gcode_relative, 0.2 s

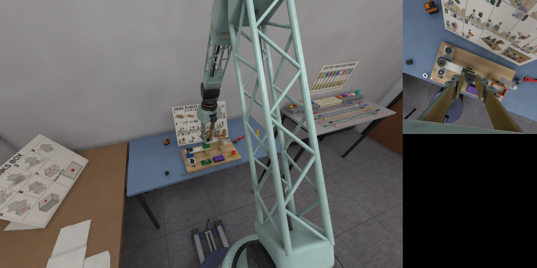R 719 -78 166, 0 0 -100, 24 -97 0, 37. Base. Camera 60 184 826, 71 -23 -66, -31 -95 0

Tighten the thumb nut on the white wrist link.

G91 G1 X-0.1 Y0.0 Z0.8 A0.0 B0.0 C17.2 S36.8
